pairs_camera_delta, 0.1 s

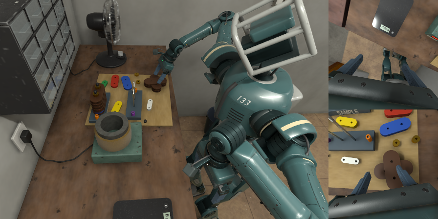R -38 -187 1217, -48 68 55, -26 -71 65, 72. L 122 200 607, -7 68 73, -30 -71 64, 110. Base. Camera 1747, 6 -69 -72

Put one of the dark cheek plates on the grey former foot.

R: position x=+11 y=-9 z=+28 rotation rx=-1.0 ry=+0.5 rz=+2.8 | L: position x=+0 y=+0 z=+0 | base forward=+0 left=+0 turn_left=+0.0
